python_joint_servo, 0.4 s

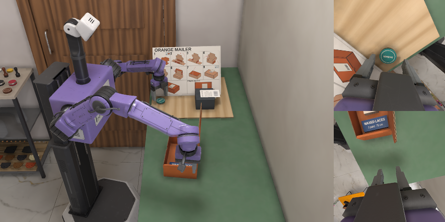R joints 135 3 -6 63 37 -89 -81, 614 -271 1007, -3 16 -99, 99 13 -1, 37. L joints 139 127 45 139 -56 -139 36, 294 405 859, 0 -1 -100, -61 -79 1, 77. Torso joints 688. Base. Camera 804 -1181 2000, -23 77 -60, 96 26 -3
right.servo_j([2.361, 0.058, -0.101, 1.101, 0.652, -1.560, -1.410])
right.gripper.move(0.037)
left.servo_j([2.427, 2.213, 0.784, 2.428, -0.984, -2.426, 0.630])
left.gripper.move(0.077)
torso.move(0.688)
base.move(0.000, 0.000, 0.000)

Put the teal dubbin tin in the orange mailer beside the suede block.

left.servo_j([2.431, 2.228, 0.758, 2.427, -1.024, -2.415, 0.613])
